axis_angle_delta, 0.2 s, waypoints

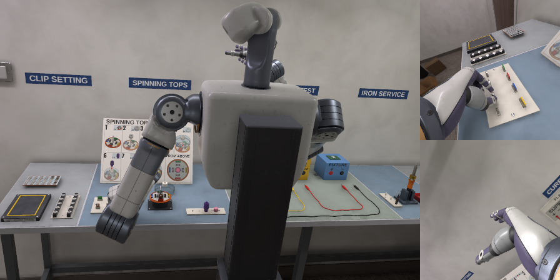R 570 -32 1430, 50 86 11, 86 -51 8, 96, tips 15 -12 123, 21 106 124, 4 106 125, -13 107 122, -28 104 102. L 384 408 828, 39 6 -92, 8 -100 -4, 3, tips 15 -34 124, 16 -59 126, 7 -44 73, -10 -40 64, -21 -39 58. Base. Camera -884 260 1594, 92 -14 -35, -13 -99 8

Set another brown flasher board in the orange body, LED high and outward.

right position: 0.0 0.0 0.0
left position: 0.0 -0.2 1.5; rotation: 0.00 0.00 -1.00 1.0; gripper: 0.0; thumb: 0.0 -0.3 0.0; index: 0.0 0.2 -0.1; middle: 0.0 0.0 0.0; ring: 0.0 0.0 0.0; little: 0.0 0.0 0.0
base: 0.0 0.0 0.0
